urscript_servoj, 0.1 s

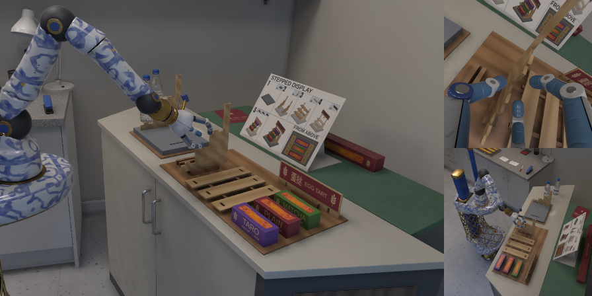R joints 32 23 4 116 -69 -24 138, 619 -193 142, 81 1 -59, 1 -100 0, 38, tips 0 -27 146, 23 13 146, -24 14 146. Torso joints 581. Base. Camera -105 -1319 675, 54 75 -39, 83 -56 6
servoj([0.5603, 0.4071, 0.0709, 2.0216, -1.2077, -0.4126, 2.4098])
rq_move(186)
set_thumb([0.000, -0.027, 0.146])
set_index([0.023, 0.013, 0.146])
set_middle([-0.024, 0.014, 0.146])
set_torso([0.581])
set_base([0.000, 0.000, 0.0000])

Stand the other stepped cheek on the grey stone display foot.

servoj([0.5487, 0.4272, 0.0648, 2.0152, -1.1623, -0.4147, 2.3667])
rq_move(187)
